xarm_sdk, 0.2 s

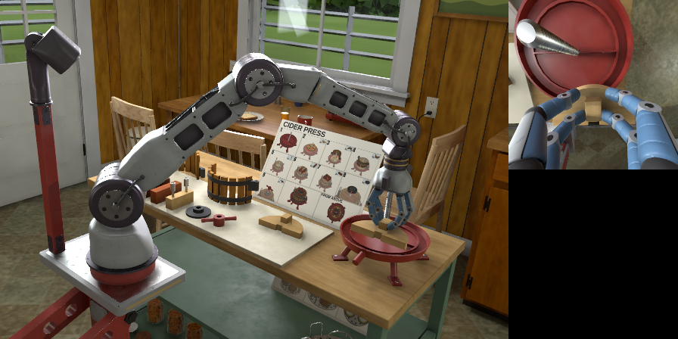R 798 -461 168, 1 0 -100, 0 -100 0, 36, tips 18 -26 147, 18 26 146, -18 17 146, -18 -17 146. Base. Camera -367 -950 759, 72 59 -36, 64 -76 4
arm.set_servo_cartesian([798.2, -461.4, 168.2, 179.9, -0.5, 0.2])
arm.set_gripper_position(241)
arm.move_thumb(18.4, -26.0, 146.7)
arm.move_index(18.4, 25.7, 146.4)
arm.move_middle(-18.4, 17.5, 145.7)
arm.move_ring(-18.4, -17.2, 145.9)
base.move(0.0, 0.0, 0.0)

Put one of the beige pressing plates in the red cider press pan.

arm.set_servo_cartesian([807.6, -417.2, 168.6, 179.9, -0.5, 0.3])
arm.set_gripper_position(242)
arm.move_thumb(18.4, -26.4, 147.1)
arm.move_index(18.4, 25.8, 146.3)
arm.move_middle(-18.4, 1.8, 139.1)
arm.move_ring(-18.4, -1.2, 139.2)
